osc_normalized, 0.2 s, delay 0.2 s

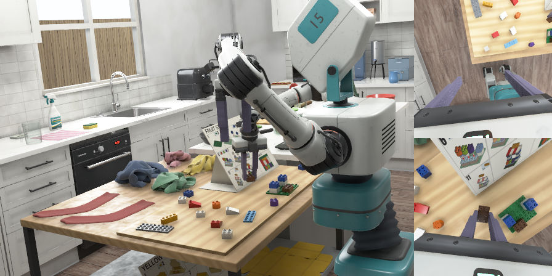R 524 -252 96, 14 -12 -98, -69 -72 0, 30. L 326 181 371, 0 0 -100, 0 -100 0, 128. Base. Camera -375 1425 657, 53 -82 -20, -85 -53 -8

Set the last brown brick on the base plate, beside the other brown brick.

[-0.164, -0.145, 0.026, -0.004, -0.001, -0.218, 0.70, 0.000, 0.000, 0.000, 0.000, 0.000, 0.000, -1.00, 0.000, 0.000, 0.000]
